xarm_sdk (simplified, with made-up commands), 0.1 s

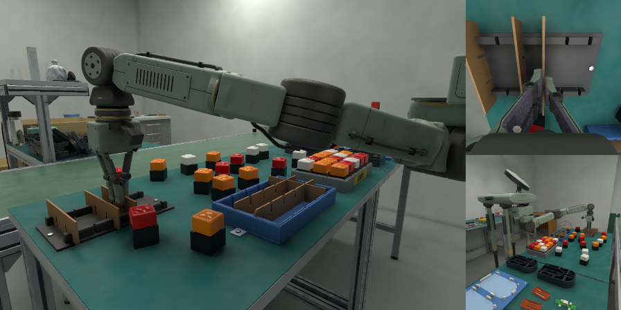R 701 461 51, 1 0 -100, 2 -100 0, 2. Base. Camera 189 689 241, 65 -73 -21, -74 -67 0
arm.set_servo_cartesian([700.5, 460.9, 50.6, -180.0, -0.4, 1.2])
arm.set_gripper_position(14)
base.move(0.0, 0.0, 0.0)

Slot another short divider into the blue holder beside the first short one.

arm.set_servo_cartesian([699.0, 457.7, 78.6, -180.0, -0.4, 1.1])
arm.set_gripper_position(0)
base.move(-0.1, -0.1, 0.0)
